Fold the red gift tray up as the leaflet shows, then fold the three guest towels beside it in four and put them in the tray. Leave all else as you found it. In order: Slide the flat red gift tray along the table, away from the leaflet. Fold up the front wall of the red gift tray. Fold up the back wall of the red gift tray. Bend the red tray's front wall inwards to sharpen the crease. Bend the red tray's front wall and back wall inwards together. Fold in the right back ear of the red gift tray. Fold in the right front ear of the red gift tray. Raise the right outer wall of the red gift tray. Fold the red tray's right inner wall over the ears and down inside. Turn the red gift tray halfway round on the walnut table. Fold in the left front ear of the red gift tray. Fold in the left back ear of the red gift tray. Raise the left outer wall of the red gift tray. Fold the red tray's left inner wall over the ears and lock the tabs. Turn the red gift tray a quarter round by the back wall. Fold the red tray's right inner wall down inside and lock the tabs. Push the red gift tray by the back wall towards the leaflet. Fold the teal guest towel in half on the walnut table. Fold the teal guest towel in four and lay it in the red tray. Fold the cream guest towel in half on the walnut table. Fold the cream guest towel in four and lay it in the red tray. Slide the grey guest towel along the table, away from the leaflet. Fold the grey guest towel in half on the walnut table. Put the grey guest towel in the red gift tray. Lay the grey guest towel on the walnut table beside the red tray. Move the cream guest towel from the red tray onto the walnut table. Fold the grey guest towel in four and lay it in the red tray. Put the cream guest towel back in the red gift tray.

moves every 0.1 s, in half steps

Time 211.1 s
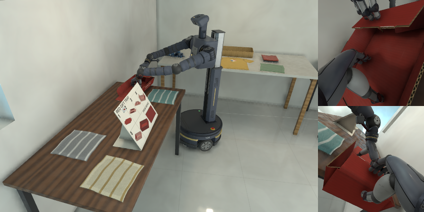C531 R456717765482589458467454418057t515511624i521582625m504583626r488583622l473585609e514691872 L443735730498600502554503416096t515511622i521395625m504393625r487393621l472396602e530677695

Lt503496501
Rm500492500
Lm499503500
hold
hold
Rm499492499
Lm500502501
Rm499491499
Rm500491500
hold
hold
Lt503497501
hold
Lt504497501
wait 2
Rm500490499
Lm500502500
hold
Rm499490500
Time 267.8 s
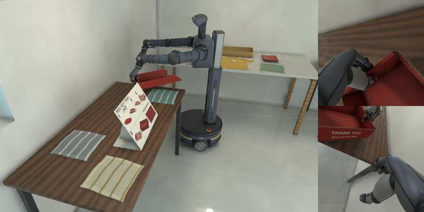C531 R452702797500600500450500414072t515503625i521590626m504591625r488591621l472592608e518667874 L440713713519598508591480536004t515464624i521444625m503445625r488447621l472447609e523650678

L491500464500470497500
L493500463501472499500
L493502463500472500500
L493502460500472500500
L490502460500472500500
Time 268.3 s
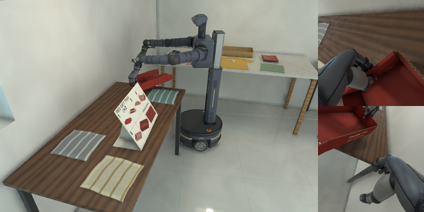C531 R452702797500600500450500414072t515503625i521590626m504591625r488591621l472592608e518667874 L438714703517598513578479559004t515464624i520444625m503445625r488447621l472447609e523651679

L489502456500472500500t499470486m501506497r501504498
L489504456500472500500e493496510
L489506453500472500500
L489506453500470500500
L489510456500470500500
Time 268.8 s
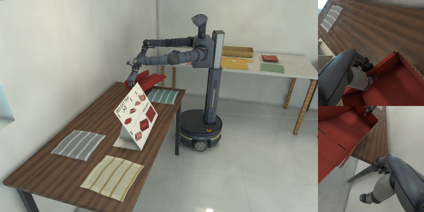C531 R452702797500600500450500414072t515503625i521590626m504591625r488591621l472592608e518667874 L435715691512598517559479578004t515464624i521444625m504445625r488447621l472447609e521651681

L489512459500472500500
L491516464499474499500
L493520471500476500500
L494528476500478500500
L495530480500482500500
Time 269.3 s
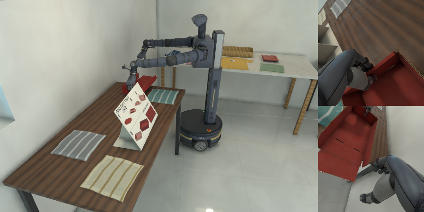C531 R452702797500600500450500414072t515503625i521590626m504591625r488591621l472592608e518667874 L432720682508598519539480590004t515464624i521444625m504445625r488447621l472447609e518656686

hold
hold
hold
L501498499
hold
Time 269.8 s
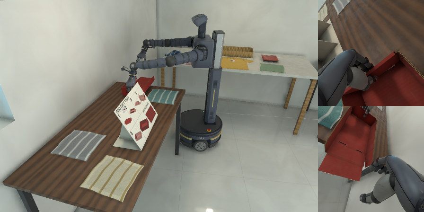C531 R452702797500600500450500414072t515503625i521590626m504591625r488591621l472592608e518667874 L432723680507598519535480591004t515464624i521444625m504445625r488447621l472447609e517657687

hold
L501504499
L500510497
L499514496
L497514494500502500500
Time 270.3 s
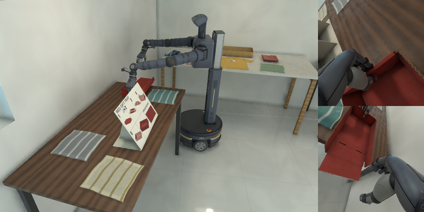C531 R452702797500600500450500414072t515503625i521590626m504591625r488591621l472592608e518667874 L431724680507598519536480591004t515464624i521444625m504445625r488447621l472447609e517658688

L497514494
L499512496499502501500t498474489i500515494m501505498r500502499
L500508497t499489496i500506498m500502499r500501500
Lt500501500i499500500m500499500r500499500
Lt500502500i499498500m500498500r500498500l500498500
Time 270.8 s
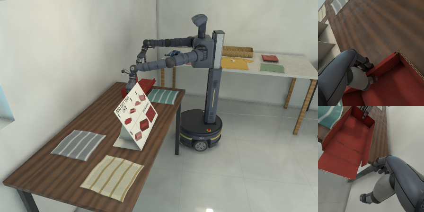C531 R452702797500600500450500414072t515503625i521590626m504591625r488591621l472592608e518667874 L431727679507598517537481591006t515465624i521444625m504444625r488446621l472447609e517660688

Lt500502500i499496500m500497500r500497500l500496500
Lt500502500i500496500m500496500r500496500l500495500
Lt499508500i500489500m500489500r500488500l500484500
Lt499510499i500487499m500486499r500488500
Lt499509499i500491500m500491500r500488500
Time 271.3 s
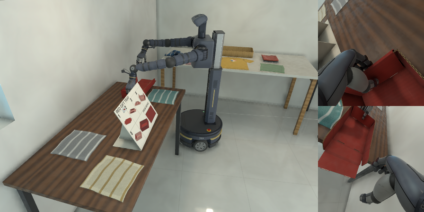C531 R452702798500600500450500414072t515503625i521590626m504591625r488591621l472592608e518667874 L431727679507598518537481591028t515475624i521433625m504433625r488435621l472433610e517660688

Li500497500r500494500l501495500
hold
Lm500501500
Lt500499500
Lt500498500
Lt500497500
Lt500500501i501498500m500497500r500498500l500497500
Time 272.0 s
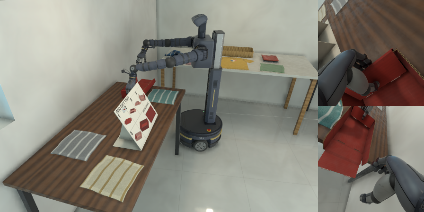C531 R452702798500600500450500414072t515503625i521590626m504591625r488591621l472592608e518667874 L431727679507598518537481591035t515480624i520429625m504430625r488429621l473428610e517660688

L500484500
L500466500t501502500i500496500m500495500r500496500l500495500
L500454500499502501500t501502500r500496500
L501452501497504500500t501502500i500497500
L503450506496508501500t500503500i500496500m500496500r500496500l500496500e506468489
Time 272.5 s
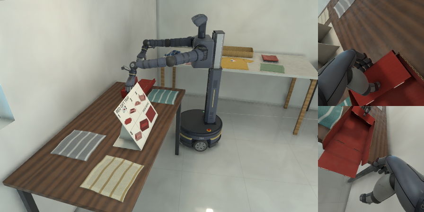C531 R452702797500600500450500414072t515503625i521590626m504591625r488591621l472592608e518667874 L431719678507598517538482591043t515482624i521424625m504425625r488424621l473423610e518656686

L502452511494512503500t500502500m500497500r500498500l500497500
L505462514494518503500t500504500i500495500m500495500r500495500l500495500
L505474517496524504500t500502500i500498500m500498500r500498500l500498500
L506484521496528504500t500506500i500495500m500495500r500494500l500495500
L509488527497532503500t500502500i500499500m500498500r500498500l500498500
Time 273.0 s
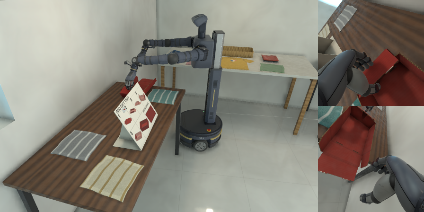C531 R452702797500600500450500414072t515503625i521590626m504591625r488591621l472592608e518667874 L432710682507599510555488583053t515487624i521419625m504419625r488419621l472417610e522650680

L510490532497534503500t500506500i500494500m500494500r500494500l500494499
L510490534497534503500t500502500i500498500m500498500r500498500l500498500
L509492533497534503500t500507500i500494500m500493500r500493500l501496500
L510494532497534503500t500502500i500498500m500498500r500498500l500499500e518492481
L510498529497534503500t500507500i500494500m500494500r500494500l500495498e516492482
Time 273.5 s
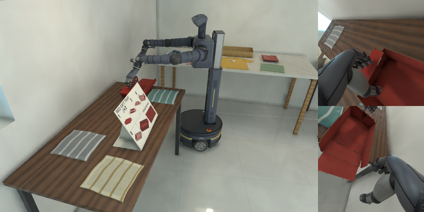C531 R452702797500600500450500414072t515503625i521590626m504591625r488591621l472592608e518667874 L435708691507600505578492562066t515494625i521413625m504412625r488412621l473411609e527648674

L509500524498534504500t500503500i500498500m500498500r500498500l500497499e518496481
L509500522500534503500t500506500i500495500m500494500r500495500l499493497
L509500519501534501500t500503500i500497500m500497500
L508502517500534500500t500505500i500495500m500495500r500495500l499494498
L508504517500534500500t500503500
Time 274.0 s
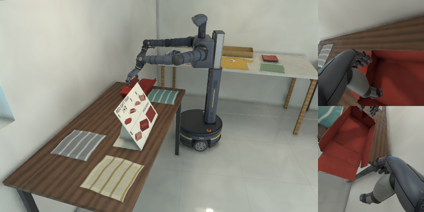C531 R452702797500600500450500414072t515503625i521590626m504591625r488591621l472592608e518667874 L437708696506600502594494534079t515500625i521407626m504406625r488406621l473408608e531648670

L508504517500536503500t500504500i500496500m500496500r500496500l500494497
L509504516500534503500i500497500r500497500l500496498
L509506513501534501500t500503500i500496500m500496500r500496500l500495498
L508506514501534501500t500503500
L508506514500534500500t500503500i500497500m500496500r500497500l499495498
